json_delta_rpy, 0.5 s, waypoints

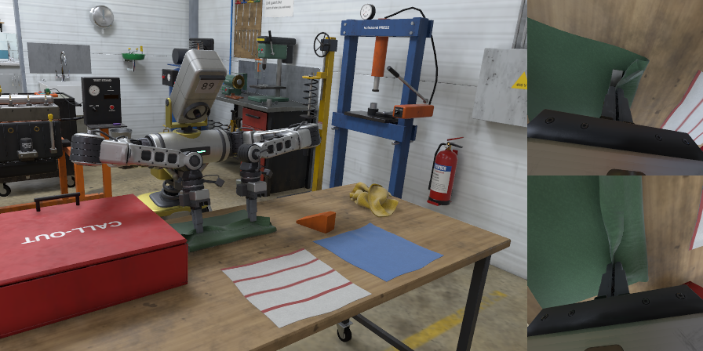R 375 -119 35, 28 0 -96, 96 0 28, 2. L 395 63 46, 16 -1 -99, 99 0 16, 2. Base. Camera 1460 -672 573, -78 56 -28, 57 82 5

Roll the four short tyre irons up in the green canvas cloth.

{"right": {"position": {"x": -1.9, "y": -0.2, "z": -1.5}, "rotation": {"roll": 0.0, "pitch": 1.1, "yaw": 0.0}, "grip": 0.03}, "left": {"position": {"x": -4.2, "y": -0.1, "z": -1.6}, "rotation": {"roll": 0.1, "pitch": -1.1, "yaw": 0.0}, "grip": 0.01}}
